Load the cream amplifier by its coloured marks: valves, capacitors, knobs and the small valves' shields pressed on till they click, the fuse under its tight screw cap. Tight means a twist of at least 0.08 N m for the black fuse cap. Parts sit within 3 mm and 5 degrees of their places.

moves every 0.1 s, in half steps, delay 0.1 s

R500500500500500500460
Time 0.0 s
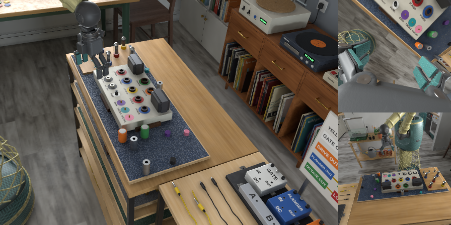C542 R438701524499600500574501433112e343593577

R499498509500500500460
R499496522499502498460
R499500547499504498460
R498510575500506500474e479522549
R497518592500506500500e475524553
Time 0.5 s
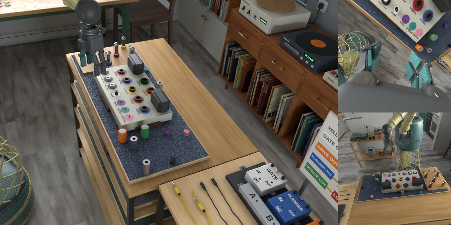C542 R438701531500600500573500432072e341594581

R498522600500508500500e472504518
R498524600500510500500e475482483
R498524596502510499500e481480475
R499524599502510499500e487486481
R501526603502512499500e494494494
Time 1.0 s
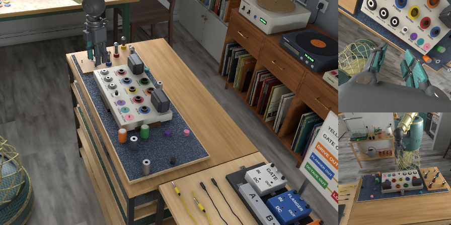C542 R438708558500600499567500425046e334595585

R498526602502512499500e499498496
R497526598502512499500e500504506
R499526597502512499500e504506507
R499528599502512499500e513502500
R499530599504512499500e513508508
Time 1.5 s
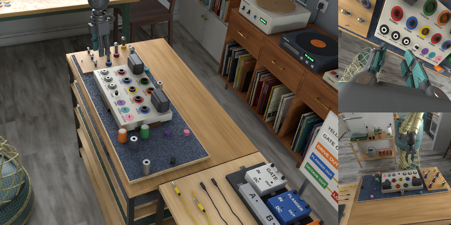C542 R437716586500600499558499418046e334596587

R499530597504512499500e516510511
R498530600502510499500e518516515
R498530600502510499500e523516513
R499532597502510499500e529516511
R500534595503508501500e535516509
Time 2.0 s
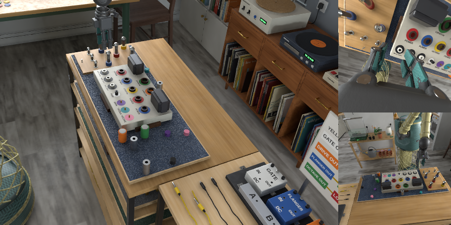C542 R437724613500600499549499413046e338599591

R499536587503508501500e528524520
R499536574502506499500e521526525
R499532549e524514509
R500526519502502499500e527504493
R501516502e520498489
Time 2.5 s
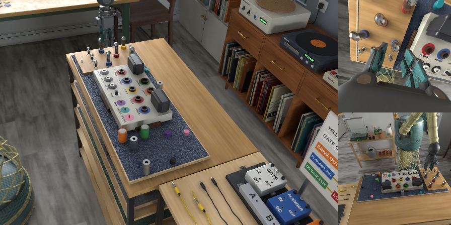C542 R436734632500600499544499410046e345606597

hold
hold
hold
hold
R501510497
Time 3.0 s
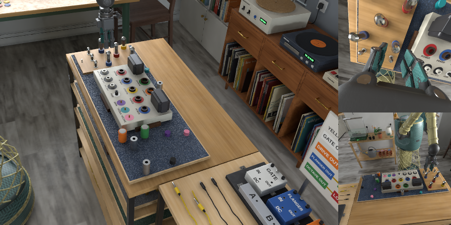C542 R436735632500600500543500410046e347605595

R501522497
R501538497
R501550497
R500556500
R500554500
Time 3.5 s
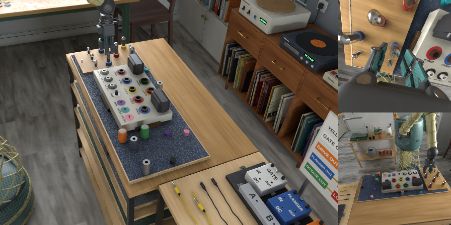C542 R437745632500600500544500410046e351608597

R500540500
R499526498
R497512499
hold
hold
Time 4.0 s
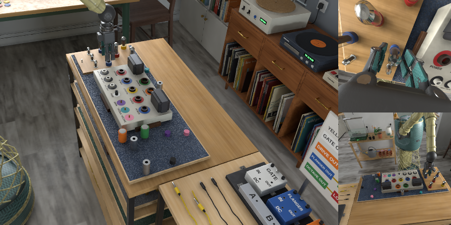C542 R437753631500600500543500410046e356612599

R500498500500498500468
hold
hold
hold
hold
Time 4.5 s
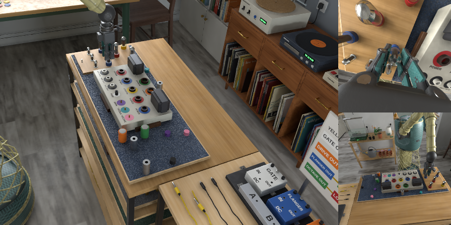C542 R437753631500600500544500410027e356612599

hold
R498486501
R499468498
R508446485e480478484
R517434469e483472474
R530440446e497470461
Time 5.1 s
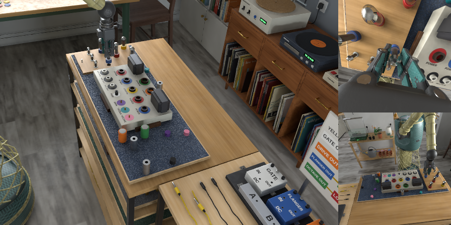C542 R438747630500600500544500410027e353609597

R540452425
R546464415
R549474414
R549480412
R548484410
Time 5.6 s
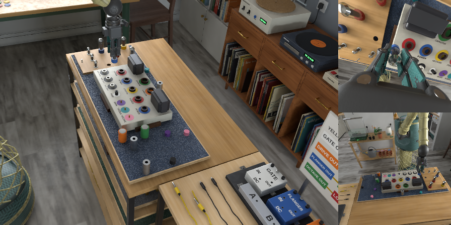C542 R449734611499600501544501410027e358602583

R548488410e532492458
R551490411
R551492411
R548494410
R547496408
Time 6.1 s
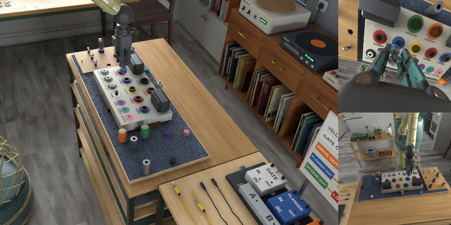C542 R463731586499600500544501410027e369600569

R548496410
R549496412
R549498412e535508459
R550498410
R548498410
